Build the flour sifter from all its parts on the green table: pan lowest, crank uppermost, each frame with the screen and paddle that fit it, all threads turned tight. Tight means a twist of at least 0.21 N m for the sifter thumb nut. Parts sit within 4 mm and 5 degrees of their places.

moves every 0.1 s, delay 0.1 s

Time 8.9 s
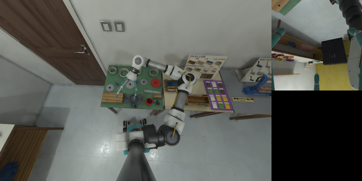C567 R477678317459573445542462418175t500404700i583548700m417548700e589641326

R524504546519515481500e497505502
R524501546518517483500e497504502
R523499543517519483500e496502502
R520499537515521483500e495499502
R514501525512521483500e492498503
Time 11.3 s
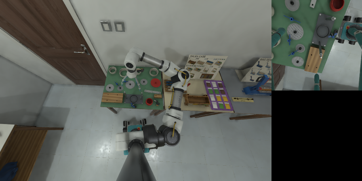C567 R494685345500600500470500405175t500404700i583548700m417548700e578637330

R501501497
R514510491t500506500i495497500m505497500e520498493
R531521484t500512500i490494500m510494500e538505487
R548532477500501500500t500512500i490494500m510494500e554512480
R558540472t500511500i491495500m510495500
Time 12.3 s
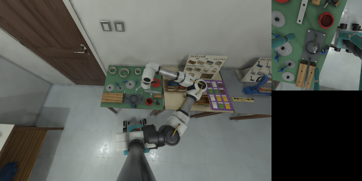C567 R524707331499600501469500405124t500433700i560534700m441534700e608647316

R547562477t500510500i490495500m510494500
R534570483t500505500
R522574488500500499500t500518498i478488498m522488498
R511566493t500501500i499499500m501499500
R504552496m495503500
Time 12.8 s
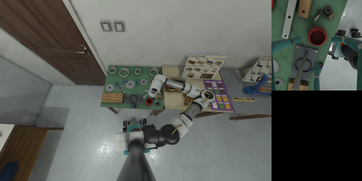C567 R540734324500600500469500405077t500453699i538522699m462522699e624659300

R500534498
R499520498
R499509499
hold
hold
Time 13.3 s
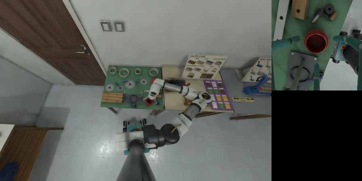C567 R541747323500600500469500405098t500445700i548528700m452527699e625665299

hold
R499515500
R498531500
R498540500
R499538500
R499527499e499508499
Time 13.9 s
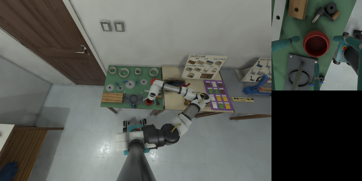C567 R540754324500600500469500405098t500445700i548528700m452527699e624668299

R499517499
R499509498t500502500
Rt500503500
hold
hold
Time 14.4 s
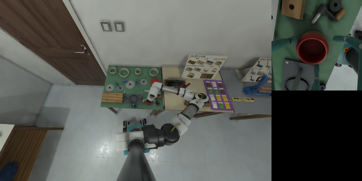C567 R540762324500600500469500405099t500443700i548528700m452527699e623670299

hold
R499481500
R499465502
R498457505
R499462506
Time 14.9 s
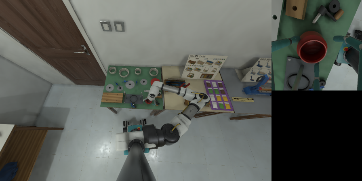C567 R540756324500600500469500405098t500445700i548528700m452527699e624669299

R498473505t500499500
R499483504
R499491502
hold
hold
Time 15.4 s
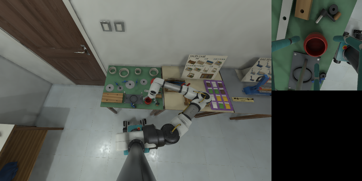C567 R540747326500600500469500405098t500445700i548528700m452527699e624665299

hold
R493512500
R489526500
R489537500e490514508
R493538500
R497529499
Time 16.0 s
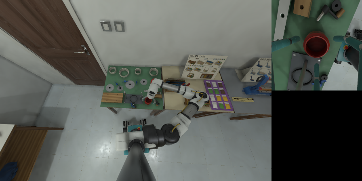C567 R538754327500600500469500405098t500445700i548528700m452527699e622668302

R499519498
hold
R499503499
hold
hold
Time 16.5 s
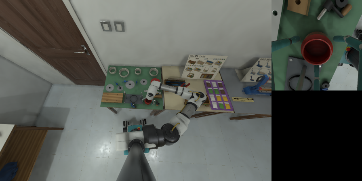C567 R538762327500600500469500405098t500445700i548528700m452527699e621671302

hold
Rt500503500i498499500m503499500
Rt500508500i493496500m507496500
Rt500512500i490494500m510494500
Rt500512500i490494500m510494500
Rt500504499i495497499m505497499
Rt500513498i482490497m518489497
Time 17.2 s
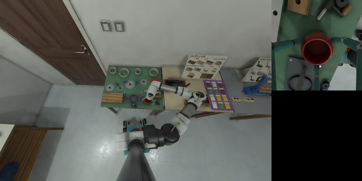C567 R537762327500600500469500405080t500455700i541524700m460523700e621671302

Rt500523495i469482492m531482492
Rt500528494i464479490m536479490
R499495499
R499478499t500526495
R499457499
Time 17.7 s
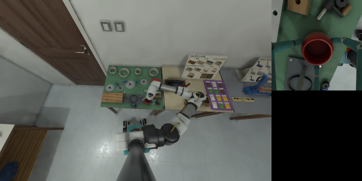C567 R537761327500600500469500405077t500457699i540524699m461523699e621671302

R499436499
R499423499
R499417499e503466500
R499414499
R498414498
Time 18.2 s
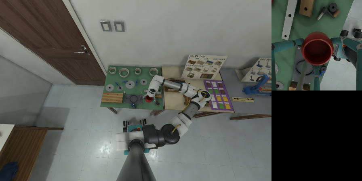C567 R537735327500600501469501405077t500457699i540523699m461523699e622662302

R497414498i464478490m536480490
R493415499
R486417501e483465515
R469427504499496499500e470466527
R451439507499492499500e457458535
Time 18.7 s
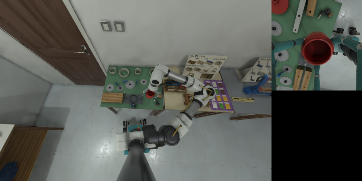C567 R535701327500600501469500405077t500457699i540523699m461523699e619649305

R433458510499488499500e442462541
R423475512500485500500e435471541
R419495512500484500500e432486540
R422513511501484500500e434500535
R438537509501489500500e449514527
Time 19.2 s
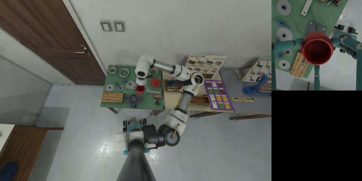C567 R508688332501600499486499401077t500457699i540523699m461523699e596635322

R456558506e469526518
R476573503
R490580500
R497583499
R500584498500499501500
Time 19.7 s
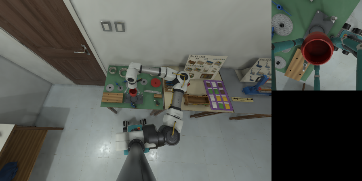C567 R495714335501600500494500400077t500457699i540523699m461523699e582645330

R500584499e504552499
R500582498
R500570498
R499553498
R499534498
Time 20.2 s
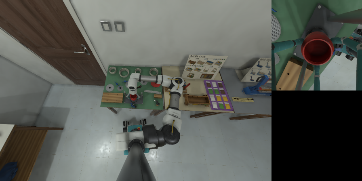C567 R495746334501600499495499400077t500457699i540523699m461523699e582663330

R499520499
Ri463479490m536480490
R499503499
hold
hold
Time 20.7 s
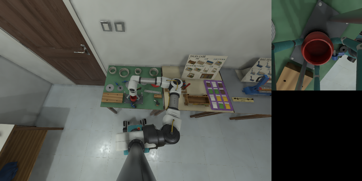C567 R494753334500600500495500400077t500457699i540523699m461523699e582669329

hold
R499507499
R499514500
R499518500
R499516500
R499511499
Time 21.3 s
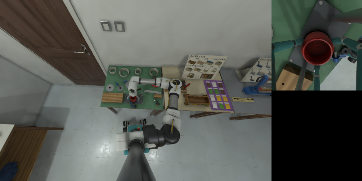C567 R494758334500600500495500400077t500457699i540524699m461523699e581671329

R500508499
Rt500525495i463479490m537481490
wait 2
R499500499t500513498i481489497m519490497
R499499499t500499500i500500501m500499500
Ri501500500m499500500
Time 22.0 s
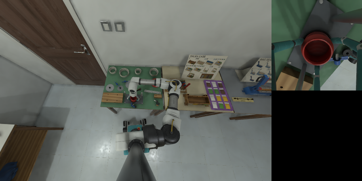C567 R494760334500600500495500400079t500456698i541524700m461524699e581672329

R499495499t500499500i501501500m499501500
R499478499t500499500i501501500m499501500
R501458498t500498500i502501500m498501500
R508438497t500492500i506503499m494503500e516468499
R519430494500501500500t500493501i504502500e525463495
R539437491499503500500t500495501m497501500e542465485
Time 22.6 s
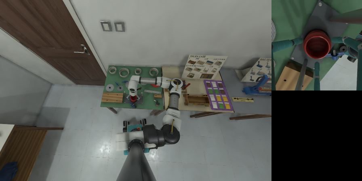C567 R495750334500600500495500400088t500451699i545526699m457526699e583667329

R558452487499506500500
R573470484499508500500
R581484482500509499500
R584492487500510499500
R584495493500511499500
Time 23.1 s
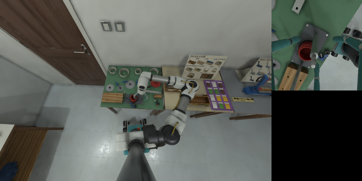C567 R518732330499600500487500401095t500446700i547527700m454527699e606657318

R583496506499513499500
R580496518499513499500e552495437
R576496532500513499500
R571496543500512499500
R565496553500511499500
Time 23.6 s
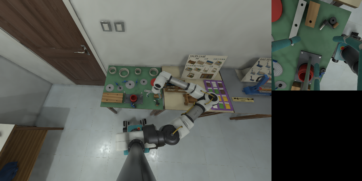C567 R550730333499600500470499404095t500446700i547527700m454527699e629656293

R560496560500510499500
R555496565501510499500
R551496565501509499500
R542496557501507499500
R532497546501505499500
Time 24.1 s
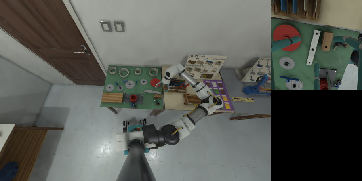C567 R575729357499600499457499410095t500446700i547527700m454527699e631656289

R520497530e493497511
R511497517
R505497508
hold
hold
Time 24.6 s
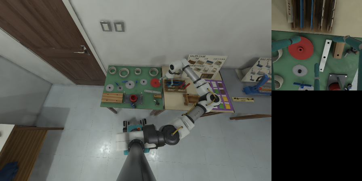C567 R584729370500600499453499412095t500446700i547527700m454527699e629655293

R499499499
hold
hold
B500499503
B500498511
B499496524
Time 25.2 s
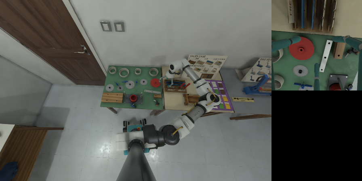C567 R584729371500600500453500412095t500446700i547527700m454527699e629655293

B499493537
B499491549
B499489559
B498487568
B499486574
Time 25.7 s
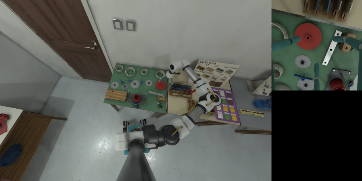C567 R585729371500600500453500412095t500446700i547527700m454527699e629655293

B499486578
B499485580
B498485580
B499486577
B499487572
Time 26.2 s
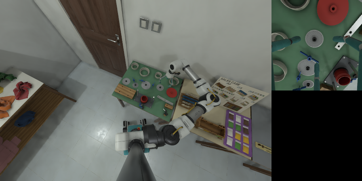C567 R584729370500600500453500412095t500446700i547527700m454527699e629655293

B499488565
B499490556
B499492545
B499494533
B499496521
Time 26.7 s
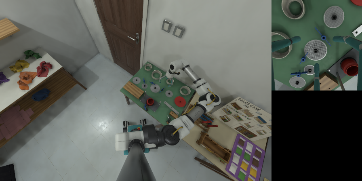C567 R584729370500600500453500412095t500446700i547527700m454527699e628655293

hold
hold
hold
hold
R515508507t500499500i501500500m499500501
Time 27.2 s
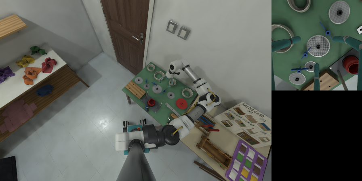C567 R584729370500600500453500412095t500446700i547527700m454527699e628655293

R532517516t500498500i502501500m498501501
R551527525500499500500t500498500m498501500
R560532529
R564535531
R564534531501499500500
